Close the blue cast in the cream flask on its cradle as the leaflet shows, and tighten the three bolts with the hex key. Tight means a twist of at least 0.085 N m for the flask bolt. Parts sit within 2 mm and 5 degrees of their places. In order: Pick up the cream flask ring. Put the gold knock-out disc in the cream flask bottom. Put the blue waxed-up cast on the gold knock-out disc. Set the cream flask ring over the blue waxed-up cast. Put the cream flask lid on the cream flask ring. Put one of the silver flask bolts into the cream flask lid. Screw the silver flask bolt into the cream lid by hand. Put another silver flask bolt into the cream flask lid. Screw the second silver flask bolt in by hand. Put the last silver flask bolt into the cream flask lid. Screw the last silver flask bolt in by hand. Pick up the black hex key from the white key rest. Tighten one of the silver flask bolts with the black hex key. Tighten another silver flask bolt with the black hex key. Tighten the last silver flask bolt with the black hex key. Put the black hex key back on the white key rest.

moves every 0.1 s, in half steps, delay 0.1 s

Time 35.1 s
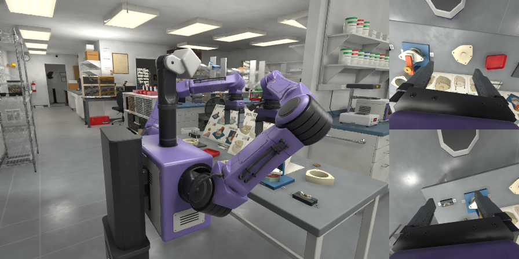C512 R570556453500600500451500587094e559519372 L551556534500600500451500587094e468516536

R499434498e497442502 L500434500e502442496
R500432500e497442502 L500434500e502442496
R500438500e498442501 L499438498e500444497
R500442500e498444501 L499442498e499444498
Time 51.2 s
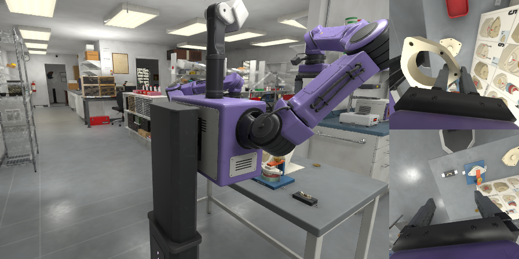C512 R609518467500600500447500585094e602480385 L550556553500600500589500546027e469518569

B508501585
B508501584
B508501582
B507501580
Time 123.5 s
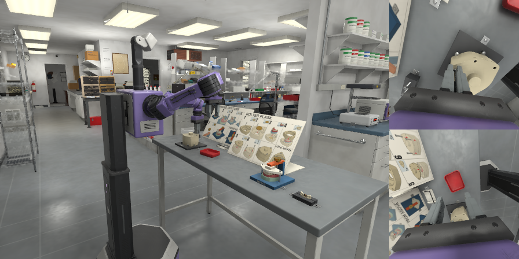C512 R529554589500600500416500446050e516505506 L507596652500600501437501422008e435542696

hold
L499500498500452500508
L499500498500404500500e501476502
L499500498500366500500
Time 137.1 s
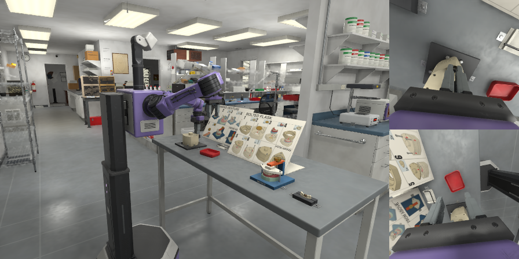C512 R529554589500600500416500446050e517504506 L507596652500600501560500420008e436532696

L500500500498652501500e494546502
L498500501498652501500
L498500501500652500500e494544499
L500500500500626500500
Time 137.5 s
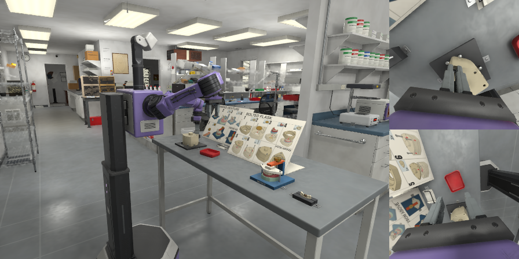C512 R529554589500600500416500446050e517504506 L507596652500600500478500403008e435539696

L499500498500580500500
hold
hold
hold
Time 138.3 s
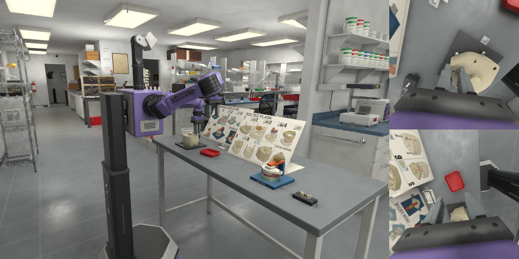C512 R529554589500600500416500446050e517504506 L507596652500600500437500423025e435543696

hold
L501496502
L501480502
L500462503500496500500
L498446514500476500500
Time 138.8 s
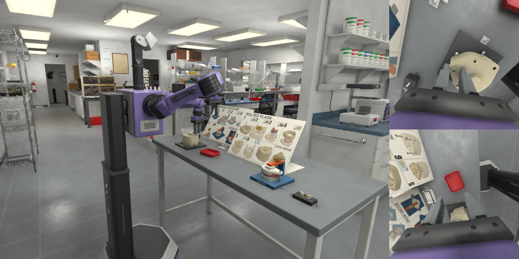C512 R529554589500600500416500446050e517504506 L507595652500600500437500422025e435542696

L497442525500452500500e490456513
Re500502500 L497452542500424500500e480458517
L495466554500404500500e478464517
L494480562500392500500
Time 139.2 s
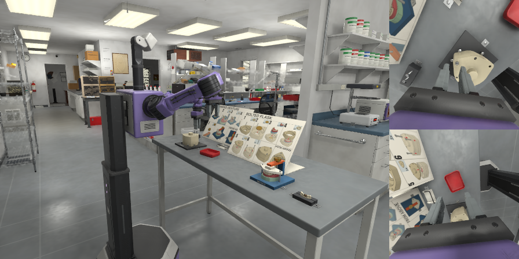C512 R529554589500600500416500446050e516505506 L506587655500600501455501411025e434536697

L493490563500388500500
L494496565500388500500
L494496565500386500500e474476515
L494498562500386500500
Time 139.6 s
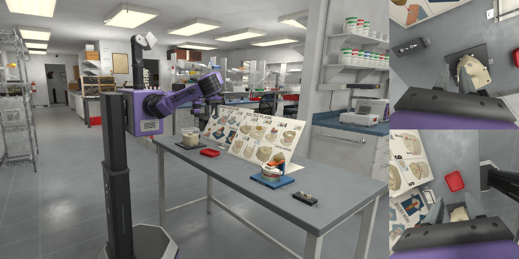C512 R529554589500600500416500446050e517504506 L505584666500600500515500401025e429530701

L493498563500386500500
L493498563500386500500
L494498565500386500500e479480509
L496498564500386500500e476482508
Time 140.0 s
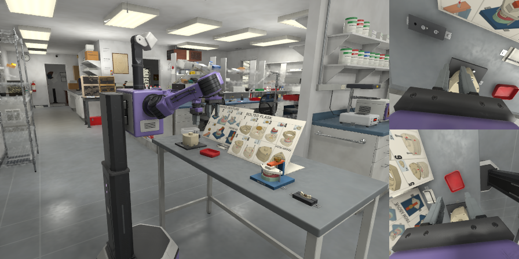C512 R529554589500600500416500446050e517504506 L505584676500600500572500431025e425526703

L496498564500386500500e478482507
L494498565500386500500e484480505
L493498563500386500500e485478504
L493498563500386500500e487480502
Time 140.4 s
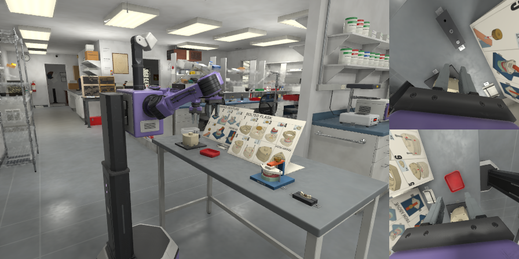C512 R529554589500600500416500446050e517505506 L504584686500600500599500488025e422523704

L494498565500386500500e488480501
L496500564500386500500e490482500
L494506562501388502500e494486499
L495522556501396502500e497496500
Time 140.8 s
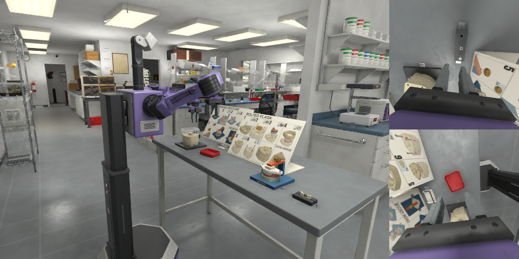C512 R529554589500600500416500446050e517505506 L503584697500600499586500551025e420519704

L495542549501410502500
L497556532500440500500
L499558518
L498542507
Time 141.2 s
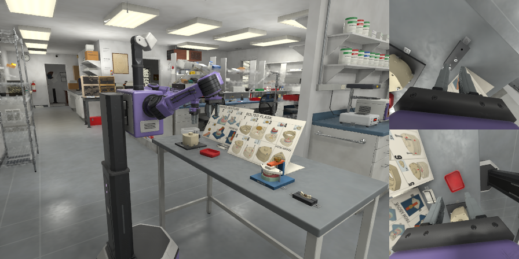C512 R529554589500600500416500446050e517505506 L502589705500600500549501587025e420519704

L498524501
hold
hold
hold
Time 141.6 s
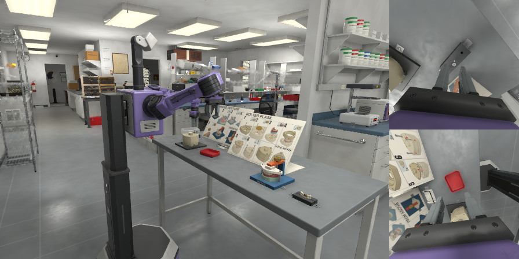C512 R529554589500600500416500446050e517505506 L502595706500600500545500590025e420521704

hold
L500516500
L500534500
L499548498
L500550500
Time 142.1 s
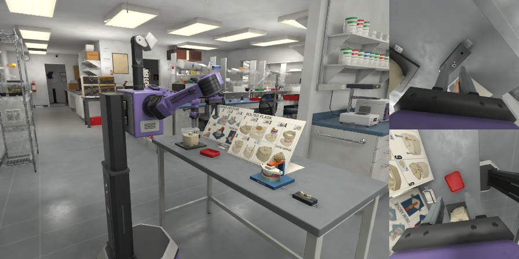C512 R529554589500600500416500446050e517505506 L502597706500600500545500589025e421522704

L500536500e501520502
hold
hold
hold
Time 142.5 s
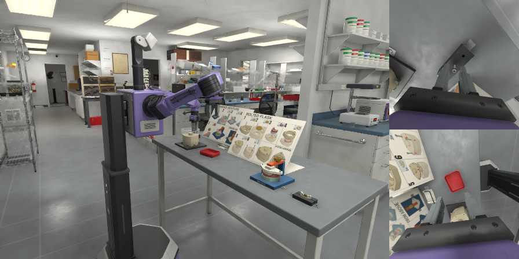C512 R529554589500600500416500446050e517505506 L502603706500600500545500589025e421525704

hold
L500500500500500500474
hold
hold
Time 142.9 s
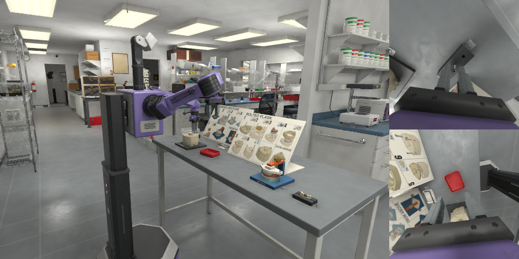C512 R529554589500600500416500446050e517505506 L502603706500600500545500589008e421526704

hold
L500490500
L500470500
L499448498
L498428497500498500500
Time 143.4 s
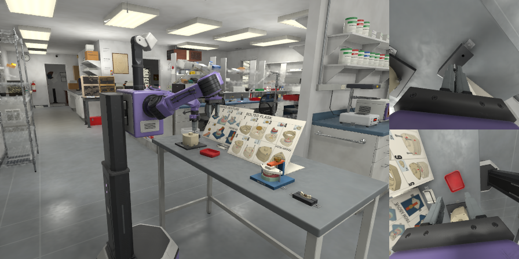C512 R529554589500600500416500446050e517505506 L502601706500600500545500589008e421525704

L499420486500490500500
L497422467500476500500e492462496
L496434438500456500500
L493450408500436500500
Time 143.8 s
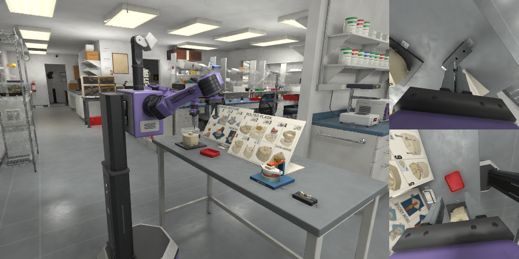C512 R529554589500600500416500446050e517505506 L502589703500600500538500593008e419519704

L490462384500422500500
L489470373498412501500e512442473
L488474368498408501500e517440467
L488476368498408501500e524438459
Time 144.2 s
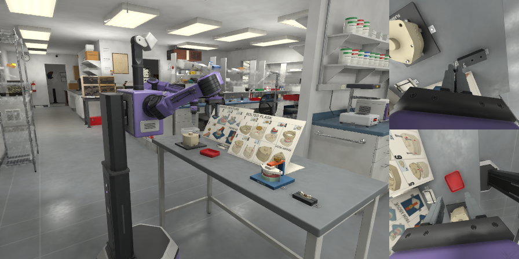C512 R529554589500600500416500446050e517505506 L500582685501600500495500600008e419510701

L488476368498408501500e528434451
L488474368498408501500e529432443
L490474367498408501500e530432434
L490474367498406501500e530432427
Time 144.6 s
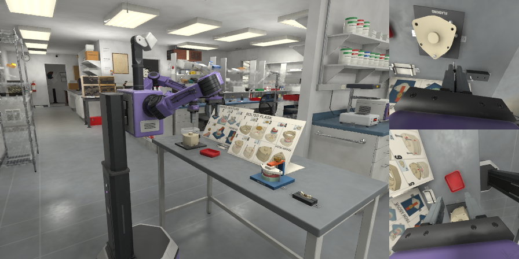C512 R529554589500600500416500446050e517505506 L499578663500600500446500584008e423499694

L488474368500406500500e528432418
L488476368499406498500
L489492380499416498500
L492516400499430498500
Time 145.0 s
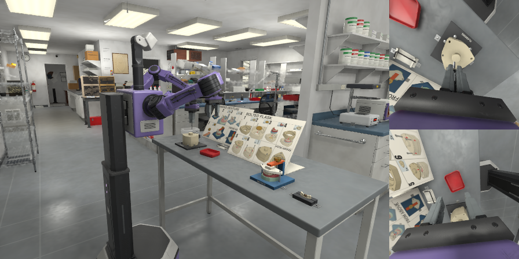C512 R529554589500600500416500446050e517505506 L497574642500600501411500545008e428488681

L495540431498452501500
L498554461498472501500e530506470
L499550486e523514490
L500532497499496498500e513512500
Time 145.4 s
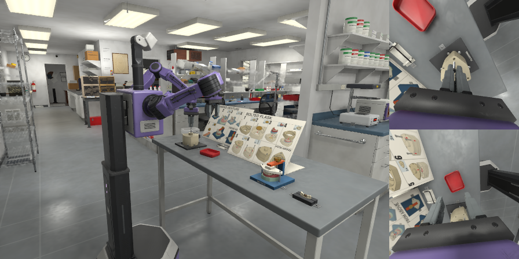C512 R529554589500600500416500446050e517505506 L496580631499600500402499520008e433483669

L500514500
hold
hold
hold
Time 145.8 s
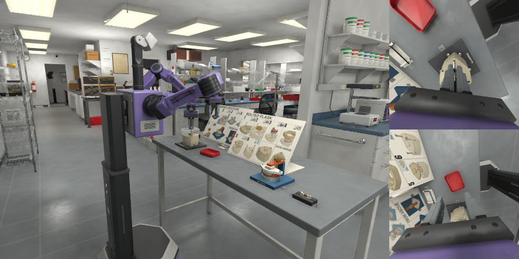C512 R529554589500600500416500446050e517505506 L496583630500600500402500519008e435485669

hold
hold
hold
hold
hold
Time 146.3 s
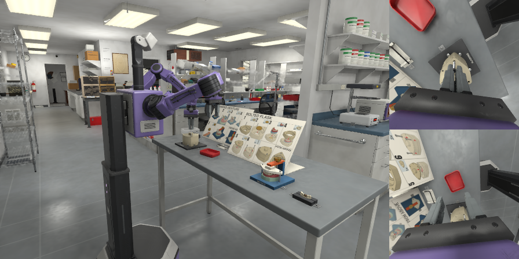C512 R529554589500600500416500446050e517505506 L496583630500600500402500519008e435485669

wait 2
L498504501
L498506501499500498500
L498512501
L498516501
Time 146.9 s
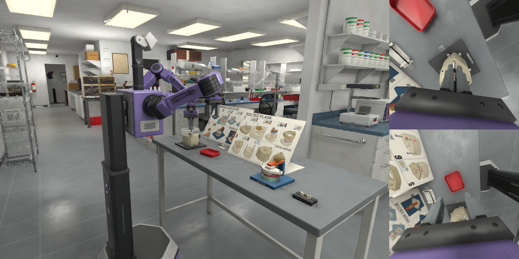C512 R529554589500600500416500446050e517505506 L496583631501600500402501519008e435485669

L497522500
L499528498
L500532500
L500534500
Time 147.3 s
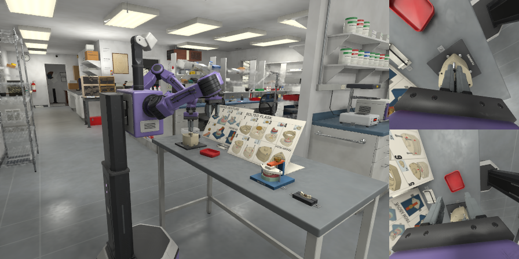C512 R529554589500600500416500446050e517505506 L496587630501600500402501519008e436486669

L500534500
L500534500e514514499
L500530500e513514500
L500524500e511512502
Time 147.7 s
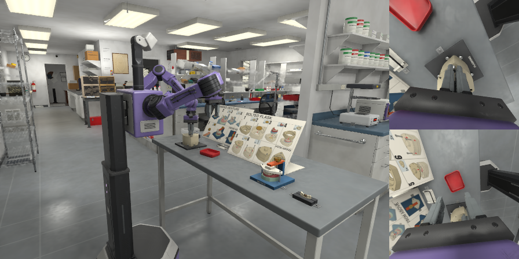C512 R529554589500600500416500446050e517505506 L496593630501600500402501519008e439488668

L500516500e506506501
Le503504500
hold
hold
hold
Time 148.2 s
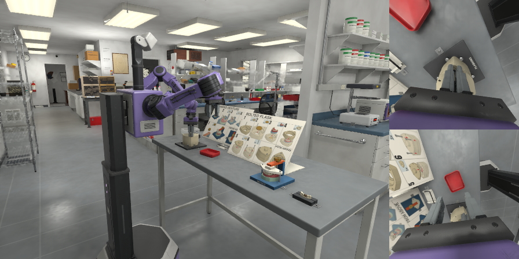C512 R529554589500600500416500446050e517505506 L496595630501600500402501519008e440490668

L498502501500548500500
L498502501500596500500e501534544
L498502501500632500500
L498502501500646500500e501560564
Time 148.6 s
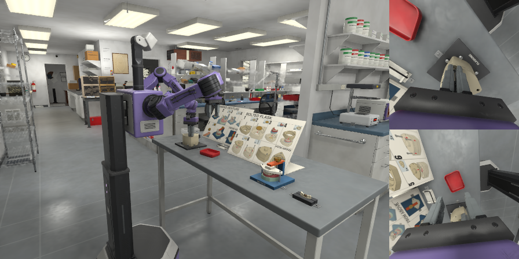C512 R529554589500600500416500446050e517505506 L496595631501600500412501547008e440491671

L498502501500650500500
L498502501500652500500e501566554
L500502500500652500500
L500502500498652501500e501564542
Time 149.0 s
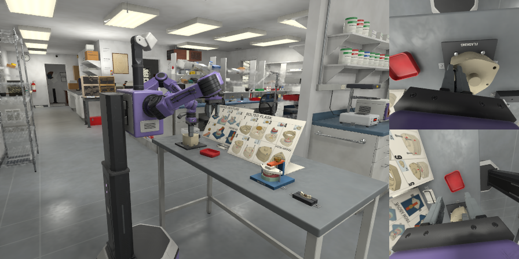C512 R529554589500600500416500446050e517505506 L495595631500600499477501597008e440500680

L500502500498652501500
L500502500500652500500e501562532
L501502502500654500500
L501502502500654500500e501562524
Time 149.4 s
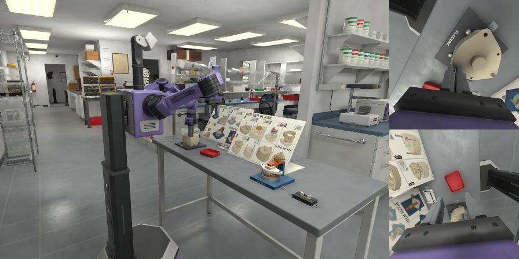C512 R529554589500600500416500446050e517505506 L495595631499600499558501581008e440510686

L501502502500652500500
L501502502500652500500e500558517
L501502502500652500500
L500502500500652500500e500558513
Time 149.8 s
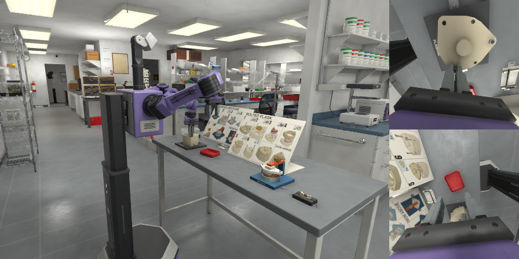C512 R529554589500600500416500446050e517505506 L496595631499600500600501508008e440519690

L500502500500652500500
L500502500500652500500e499554508
L500502500500652500500
L500502500500652500500e499554506
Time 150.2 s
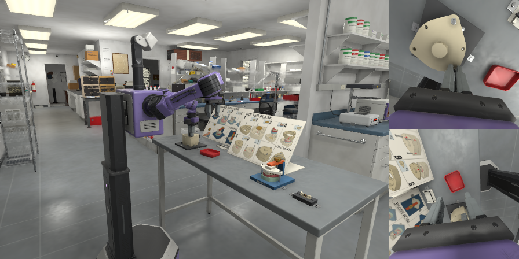C512 R529554589500600500416500446050e517505506 L496595631499600501571501430008e440527692

L500502500500652500500
L500502500500652500500e495554504
L500502500500652500500e496554501
L500502500500650500500
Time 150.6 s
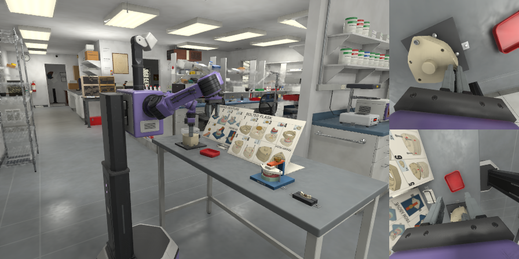C512 R529554589500600500416500446050e517505506 L496595631501600501493502400008e440535692

L500502500500650500500e493552500
L500502500500644500500e493552498
L500502500500604500500
L500502500500558500500
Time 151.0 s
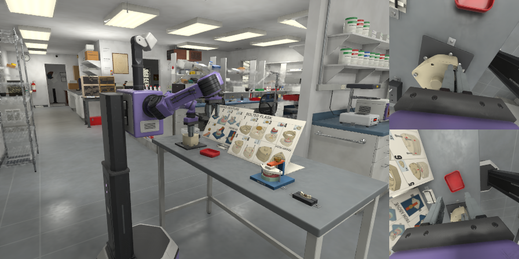C512 R529554589500600500416500446050e517505506 L496595631501600501422501438008e439544693

hold
hold
hold
hold
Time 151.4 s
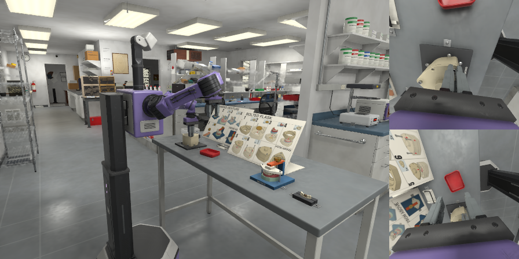C512 R529554589500600500416500446050e517505506 L496595631501600500413501451008e439546692

L500500500500452503510
L498500501500404503509e504472502
L498500501498366501500
L500498500498354501500e504458502
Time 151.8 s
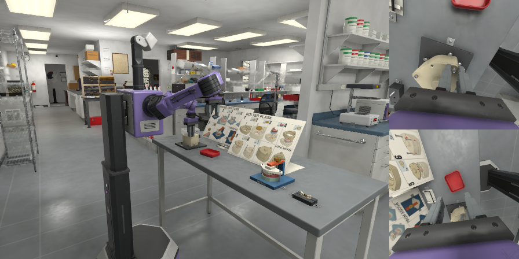C512 R529554589500600500416500446050e517505506 L496596631500600500431501428017e439544692

L500498500500350500500
L500498500500348500500e504454499
L500500500500348500500
L500500500500348500500e500452500
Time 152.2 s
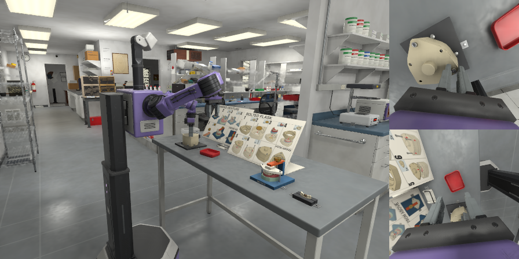C512 R529554589500600500416500446050e517505506 L496595631500600500509500400017e440536693

L498500501500348500500
L498498501500348500500e502450493
L500498500500348500500
L500500500500348500500e501454492
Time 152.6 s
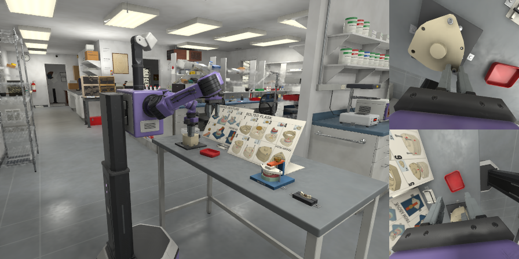C512 R529554589500600500416500446050e517505506 L496595631500600500581500442017e440528692

L501500502500348500500
L500500500500350500500e502452486
L500498500500350500500
L500498500500348500500e501450482
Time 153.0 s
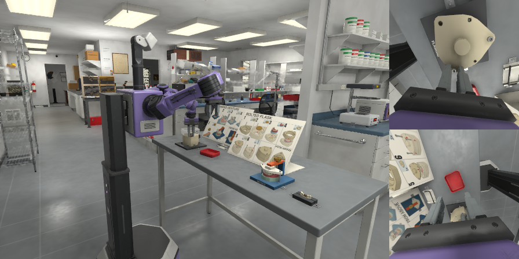C512 R529554589500600500416500446050e517505506 L496596631500600500597500523017e440520690

L500498500500348500500
L498500501500348500500e500448477
L498500501500348500500
L500500500500348500500e501446469
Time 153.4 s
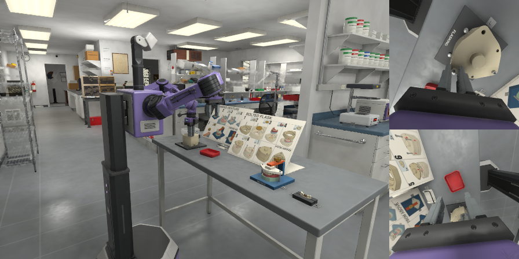C512 R529554589500600500416500446050e517505506 L496595631500600500546500589017e440511687

L500500500500348500500
L500500500500350500500e498446461
L500498500500350500500
L500498500500348500500e498446454
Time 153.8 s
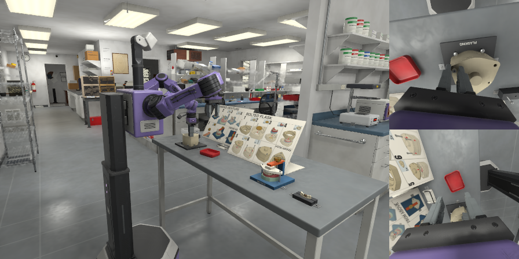C512 R529554589500600500416500446050e517505506 L496596631500600500463500593017e441502681

L501498502500348500500
L501500502499356498500e499452448
L501500502499396498500
hold
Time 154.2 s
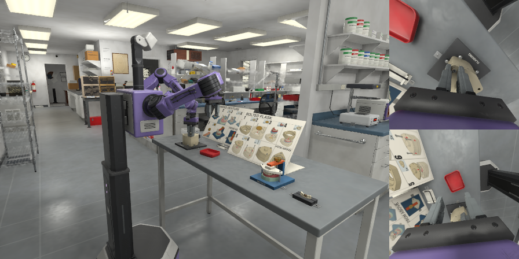C512 R529554589500600500416500446050e517505506 L496595631500600500406500534017e441493672

L500498500500478500500
L498500501
hold
hold
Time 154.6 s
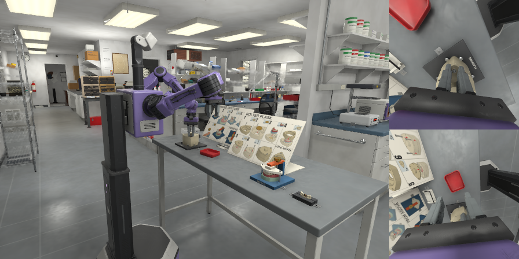C512 R529554589500600500416500446050e517505506 L496595631500600500402500519017e440490669

L500500500500500500496
hold
L500500500500500500497
hold
L500500500500500500497
